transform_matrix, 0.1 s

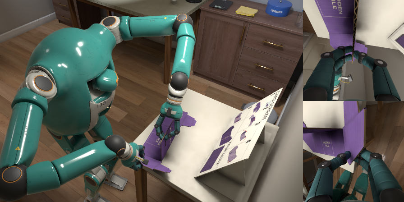R 391 -149 851, 14 45 -88, 1 -89 -46, 0, tips 0 -14 144, 12 2 145, -12 1 145. L 451 -46 922, 1 -51 -86, 100 1 1, 0, tips 0 6 141, 12 -8 144, -12 -8 144. Base. Camera 682 -652 1713, -32 66 -68, 90 44 0
right matrix: 0.990 0.007 0.139 0.391 -0.058 -0.889 0.454 -0.149 0.127 -0.457 -0.880 0.851; gripper: 0.000; thumb: 0.000 -0.014 0.144; index: 0.012 0.002 0.145; middle: -0.012 0.001 0.145
left matrix: -0.003 1.000 0.009 0.451 0.860 0.007 -0.510 -0.046 -0.510 0.006 -0.860 0.922; gripper: 0.000; thumb: 0.000 0.006 0.141; index: 0.012 -0.008 0.144; middle: -0.012 -0.008 0.144
base: 0.000 0.000 0.000

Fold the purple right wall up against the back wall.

right matrix: 0.974 0.007 0.228 0.391 -0.065 -0.949 0.309 -0.133 0.219 -0.316 -0.923 0.862; thumb: 0.000 0.006 0.134; index: 0.012 -0.014 0.137; middle: -0.012 -0.014 0.137
left matrix: -0.005 1.000 0.006 0.450 0.863 0.007 -0.505 -0.045 -0.505 0.003 -0.863 0.914; thumb: 0.000 -0.007 0.134; index: 0.012 0.005 0.139; middle: -0.012 0.004 0.139
